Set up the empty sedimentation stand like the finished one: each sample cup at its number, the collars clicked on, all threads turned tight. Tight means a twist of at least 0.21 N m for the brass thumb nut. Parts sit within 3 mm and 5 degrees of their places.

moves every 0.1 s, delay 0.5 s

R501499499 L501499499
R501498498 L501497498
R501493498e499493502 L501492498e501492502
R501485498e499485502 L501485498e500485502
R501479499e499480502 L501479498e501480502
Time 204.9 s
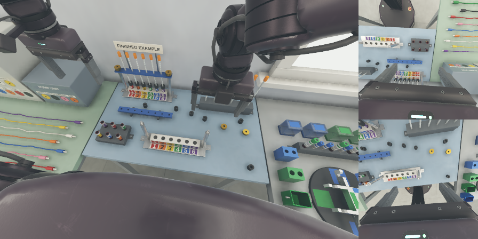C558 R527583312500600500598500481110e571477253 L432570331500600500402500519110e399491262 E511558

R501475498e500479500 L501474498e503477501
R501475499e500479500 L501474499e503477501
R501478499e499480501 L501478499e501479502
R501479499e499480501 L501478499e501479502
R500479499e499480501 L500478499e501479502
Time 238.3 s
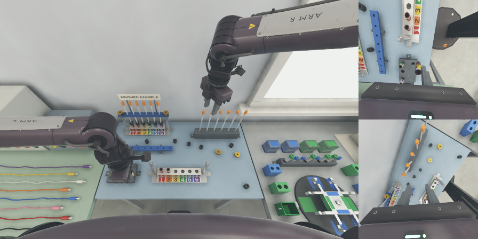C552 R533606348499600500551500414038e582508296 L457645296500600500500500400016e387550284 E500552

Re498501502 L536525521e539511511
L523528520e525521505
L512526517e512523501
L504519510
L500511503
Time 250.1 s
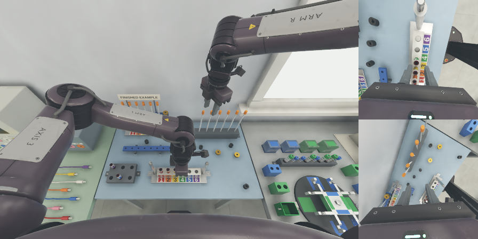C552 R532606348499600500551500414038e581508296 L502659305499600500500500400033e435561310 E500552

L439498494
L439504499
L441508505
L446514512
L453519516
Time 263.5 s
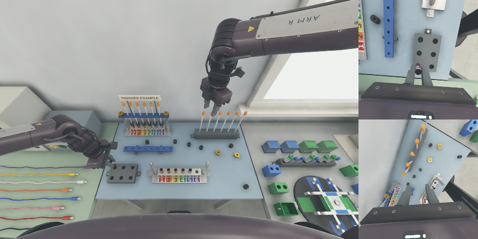C552 R533608348499600500551500414038e582509296 L424662315514599500501500400016e377552265 E500552

L558484506
L558487502
L558491497
L558497492
L557502488
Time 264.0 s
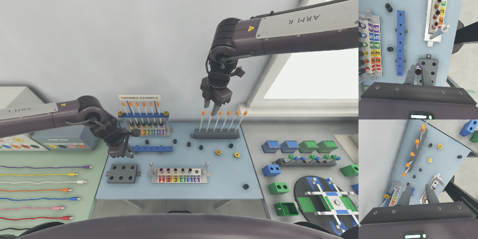C552 R533608348499600500551500414038e582509296 L453648322514599500500500400016e389548286 E500552

L556506484e546507523
L556509480
L555510480
L553511481
L545516483
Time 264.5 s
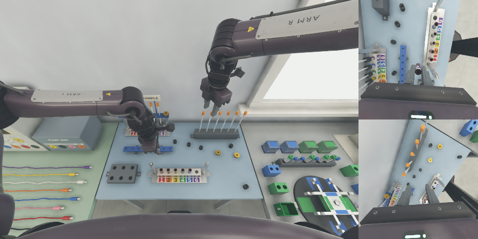C552 R533608348499600500551500414038e582509296 L481644322514599500500500400016e406549301 E500552

L535520486
L521522490
L510522495
L503516498
L500509499
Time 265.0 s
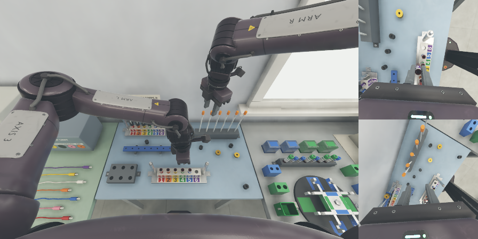C552 R532607348499600500551500414038e581509296 L514650312514599500500500400016e438556311 E500552

hold
hold
L499499499
hold
hold
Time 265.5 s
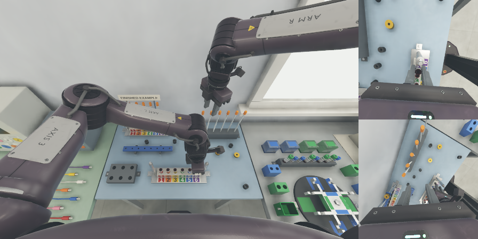C552 R532607348499600500551500414038e581509296 L523660308514599500500500400016e446562310 E500552

hold
L498500499
L497500499
hold
L499499499
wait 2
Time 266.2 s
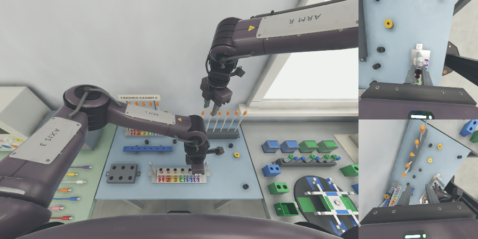C552 R532607348499600500551500414038e581509296 L523661308514599500500500400016e446563310 E500552

L500502499
L500506499
L500512498
L500516499
L500516499
L500514499
L499510498
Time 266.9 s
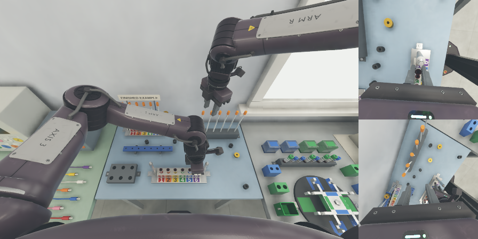C552 R532607348499600500551500414038e581509296 L523662309514599500500500400016e445563310 E500552

L499505499500500500513
L499501499
hold
hold
hold
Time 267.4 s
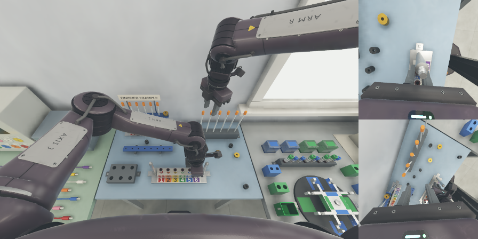C552 R532607348499600500551500414038e581509296 L523671308514599500500500400016e447568309 E500552

hold
hold
L500495499
L499490499501500500509
L497481500501499500500
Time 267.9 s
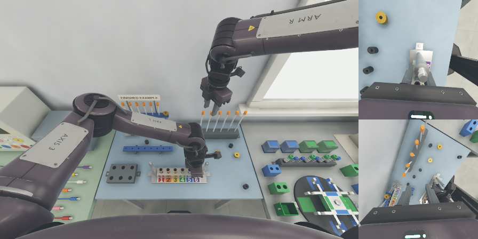C552 R532607348499600500551500414038e581509296 L523671308514599500500500400029e447568309 E500552

L494474502500498500500
L485472505499495501500
L473475509500492502500
L460481515500488502500
R498500499 L450489519499485502500
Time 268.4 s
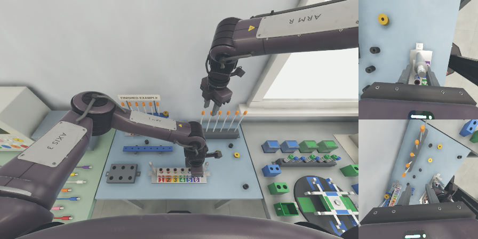C552 R532607348499600500551500414038e581509296 L522667309514599501501501400038e446566310 E500552

R496506498 L445495521499484503500
R494514498 L443497522499483503500
R491528497e493520515 L442498522499483503500
R487541496e492530520 L442498522499483503500
R483551496e486535522 L443498522499484503500
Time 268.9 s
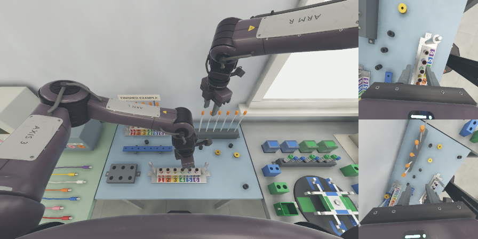C552 R532607348499600500551501414038e581509296 L506655315511599502519500402038e430558310 E500552

R481557497 L444498522499484503500
R482560497 L446501521499484503500
R483560499e478548517 L450504518498485503500
R485560501e479550513 L460508514498487502500
R488558502e475548509 L473510510499491501500e495500497
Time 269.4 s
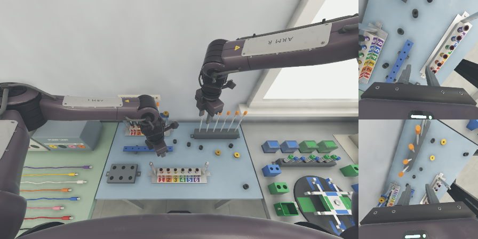C552 R528623347499600500551500414038e580517301 L478655327505600502546500411038e412556304 E500552

R490550502 L486509505500495501500e500500500
R493540501501500500500 L495506502
R497525500 L500503498500499501500
R499512499
R501505499
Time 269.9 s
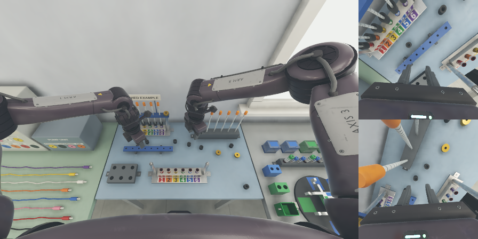C552 R518659348500600499551500414038e567544311 L451657337501600500569499428038e400554295 E500552

hold
R501499499
hold
hold
hold
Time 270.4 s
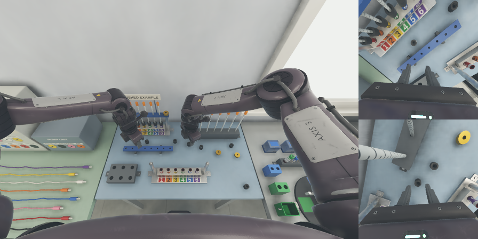C552 R515672348500600500551500414038e561553312 L449659338500600500571500430038e400554295 E500552

L502499499
L503499499
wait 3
R501504499
R502511499
R502518499
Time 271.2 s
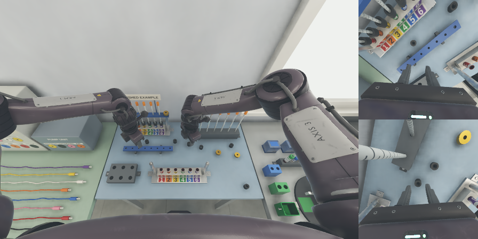C552 R515672348500600500551500414038e561553312 L449659338500600500571500430038e400554296 E500552

R501520500
R501516499
R501509499500500500474
hold
hold
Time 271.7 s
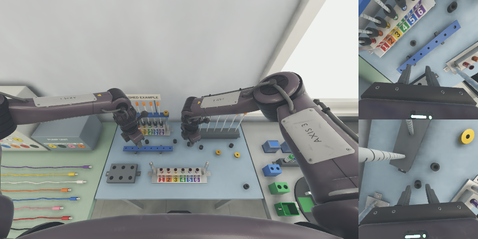C552 R516676348500600500550500414038e559557312 L449659338500600500571500430038e400554296 E500552

hold
hold
hold
R501499498
R500496495500502500500
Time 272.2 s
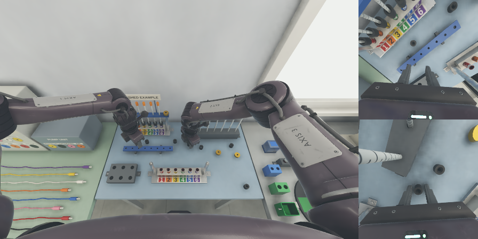C552 R516681349500600500551500414021e557561311 L449659338500600500571500430038e400554296 E500552

R498491491500504500500
R496484483500506500500
R492478474500509500500
R488473466500513500500
R485469459500515500500
R482468456500516500500
R481470456500516500500
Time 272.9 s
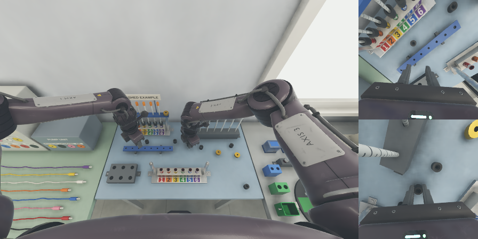C552 R515679346500600500547500412021e560558311 L449659338500600500571500430038e400554296 E500552

R481476457499515500500
R482484460499514500500
R485492468500512500500
R489499477500508500500
R494503486500505500500
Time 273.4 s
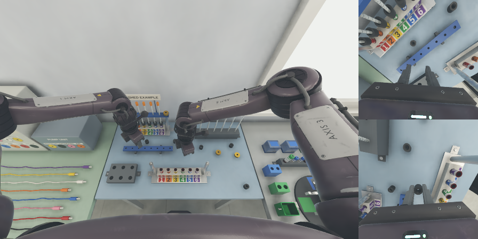C552 R507665328500600501525501403021e566551312 L449659338500600500571500430038e400554296 E500552

R498504493
R501503498
hold
hold
hold
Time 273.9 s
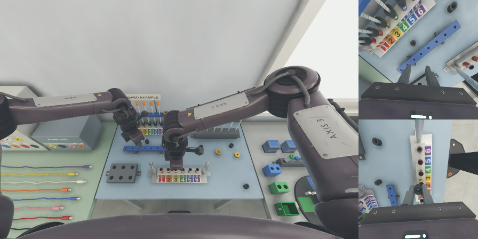C552 R498658309500600500501500400021e562552312 L449659338500600500571500430038e400554296 E500552

hold
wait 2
R501502499
R501506498
R501511498
R501513499
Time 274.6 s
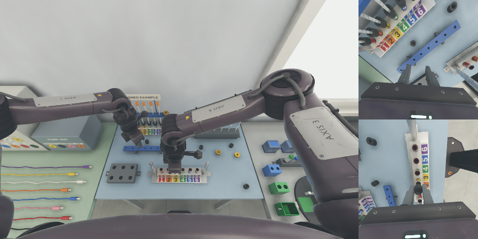C552 R498659308500600500500500400021e562553312 L449659338500600500571500430038e400554296 E500552

R501512499
R500509499
R501505499
R501503499
hold
hold
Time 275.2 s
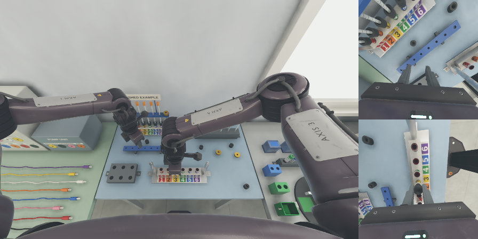C552 R498664308500600500500500400021e561557312 L449659338500600500571500430038e400554296 E500552

hold
R501503499
R501507499
R502510498
R502513499
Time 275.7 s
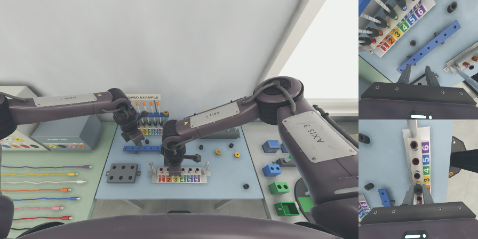C552 R498666308500600500500500400021e560558312 L449659338500600500571500430038e400554296 E500552

R501513499
R502511499
R502505499
R502498499
R502492498
R501486498
